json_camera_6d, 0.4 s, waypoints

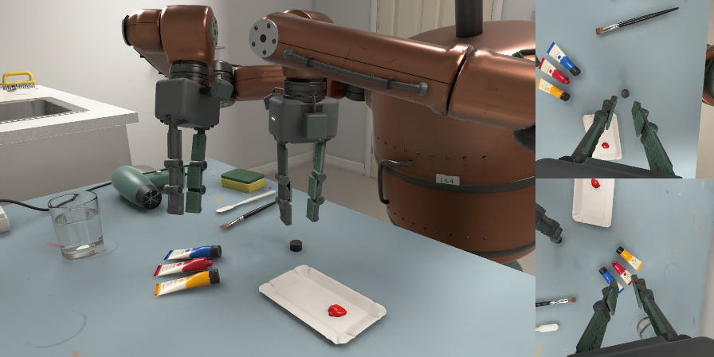R -131 34 646, -4 100 1, -48 -1 -88, 30. L 53 50 675, -1 95 31, 95 -9 30, 34. Camera 348, -4 -94 -33
{"right": {"position": [-0.131, 0.034, 0.646], "rotation": [0.879, 0.039, -0.476, -0.476, -0.014, -0.880], "gripper": 0.030}, "left": {"position": [0.053, 0.050, 0.675], "rotation": [-0.315, -0.302, 0.900, 0.949, -0.090, 0.302], "gripper": 0.034}}

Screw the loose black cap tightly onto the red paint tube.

{"right": {"position": [-0.121, 0.079, 0.635], "rotation": [0.992, -0.119, -0.045, -0.003, 0.328, -0.945], "gripper": 0.030}, "left": {"position": [0.046, 0.056, 0.686], "rotation": [-0.397, -0.286, 0.872, 0.917, -0.166, 0.363], "gripper": 0.034}}
